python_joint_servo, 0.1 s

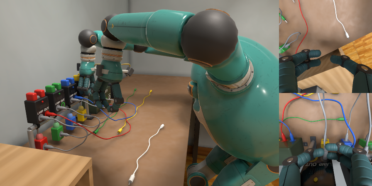R joints 128 25 -75 56 93 -94 -26, 603 53 138, 7 0 -100, 9 100 1, 2, tips 0 -11 129, 12 7 130, -12 9 131. L joints 139 99 -93 122 102 -91 7, 447 329 182, 12 10 -99, -73 69 -2, 19, tips 0 19 130, 12 -18 131, -12 -18 131. Torso joints 347. Base. Camera 279 916 414, 11 -95 -29, -99 -12 0
right.servo_j([2.231, 0.431, -1.313, 0.970, 1.632, -1.634, -0.454])
right.gripper.move(0.002)
right.move_thumb(0.000, -0.011, 0.129)
right.move_index(0.012, 0.007, 0.130)
right.move_middle(-0.012, 0.009, 0.131)
left.servo_j([2.421, 1.735, -1.624, 2.125, 1.784, -1.590, 0.119])
left.gripper.move(0.019)
left.move_thumb(0.000, 0.019, 0.130)
left.move_index(0.012, -0.018, 0.131)
left.move_middle(-0.012, -0.018, 0.131)
torso.move(0.347)
base.move(0.000, 0.000, 0.000)

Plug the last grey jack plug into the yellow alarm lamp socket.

right.servo_j([2.232, 0.431, -1.309, 0.968, 1.629, -1.637, -0.454])
right.gripper.move(0.000)
right.move_thumb(0.000, 0.003, 0.119)
right.move_index(0.012, -0.002, 0.124)
right.move_middle(-0.012, -0.003, 0.123)
left.servo_j([2.415, 1.705, -1.620, 2.143, 1.784, -1.582, 0.193])
left.move_index(0.012, -0.017, 0.131)
